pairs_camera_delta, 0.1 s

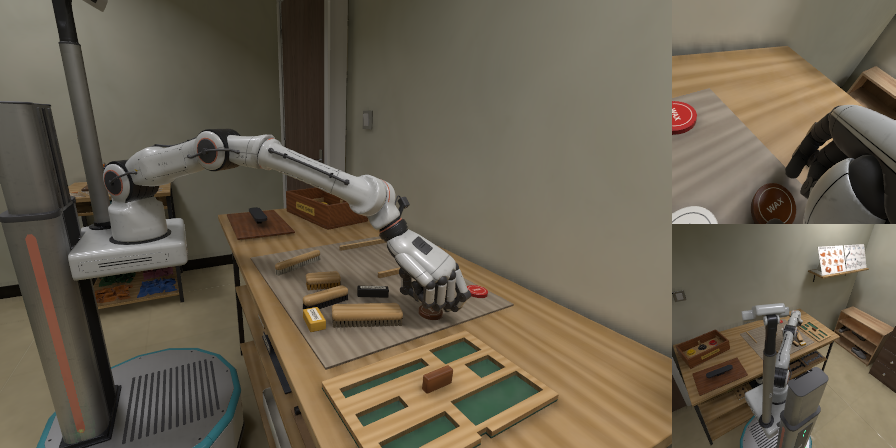R 223 188 793, 12 89 43, 77 20 -61, 32, tips 22 30 159, 22 103 160, 9 61 105, -14 57 94, -30 55 84. Base. Camera 440, 1 -96 -29

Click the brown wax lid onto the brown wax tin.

position x=+1 y=+3 z=+2 rotation rx=-0.1 ry=+0.0 rz=+0.0 thumb thumb_x=+0 thumb_y=+0 thumb_z=+0 index index_x=+0 index_y=+0 index_z=+0 ring ring_x=+0 ring_y=+1 ring_z=-1 little little_x=+1 little_y=+0 little_z=-1 | base forward=+0 left=+0 turn_left=+0.0
